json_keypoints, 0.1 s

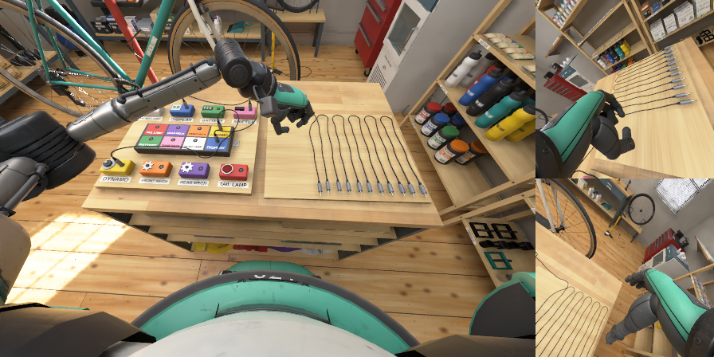R 573 -301 431, 0 0 -100, 100 0 0, 96, tips 15 -12 123, 21 106 124, 4 106 125, -13 107 122, -28 104 102. L 475 -42 134, 4 -11 -99, -44 89 -11, 10, tips 17 -29 107, 18 -65 108, 6 -44 75, -10 -40 66, -21 -39 59. Base. Head 3 53. Camera 121 4 472, 51 3 -86, 5 -100 -1
{"right": {"points": [572.9, -300.3, 550.7, 514.5, -300.6, 430.9, 630.5, -300.4, 430.5], "thumb": [14.9, -12.0, 123.1], "index": [21.1, 105.6, 124.2], "middle": [3.9, 106.3, 125.3], "ring": [-12.6, 106.7, 121.6], "little": [-28.2, 104.4, 102.2]}, "left": {"points": [470.9, -28.8, 252.8, 468.8, -28.2, 131.9, 482.1, -55.0, 135.3], "thumb": [17.2, -29.1, 106.7], "index": [17.8, -64.8, 108.0], "middle": [6.4, -43.6, 74.7], "ring": [-9.8, -39.8, 66.1], "little": [-21.5, -38.7, 59.2]}, "base": [0.0, 0.0, 0.000], "head": [0.051, 0.920]}

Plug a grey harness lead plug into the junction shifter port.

{"right": {"points": [572.8, -300.2, 550.5, 514.4, -300.4, 430.7, 630.4, -300.2, 430.3]}, "left": {"points": [454.4, -49.9, 234.5, 435.8, -55.2, 115.1, 451.8, -80.6, 117.6], "thumb": [17.5, -28.6, 106.5], "index": [17.8, -64.7, 108.0], "middle": [6.3, -43.5, 74.6], "ring": [-9.8, -40.1, 66.3], "little": [-21.3, -38.7, 59.2]}}
